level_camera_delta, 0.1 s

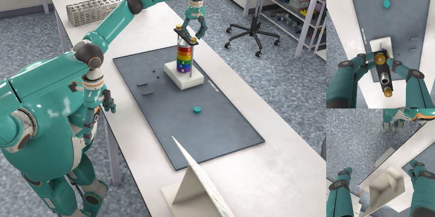R -184 741 792, 0 100 0, 33 0 94, 126, tips 0 -75 146, 12 74 147, -12 74 147. L 149 814 1464, 1 100 0, -98 1 -21, 26, tips 0 23 145, 12 -22 147, -12 -19 147. Base. Camera 1108, 1 65 76, 100 -1 0

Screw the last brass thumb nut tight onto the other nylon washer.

R500500500 L503488472500500500524t500512500i500489500m500486500 B500500500
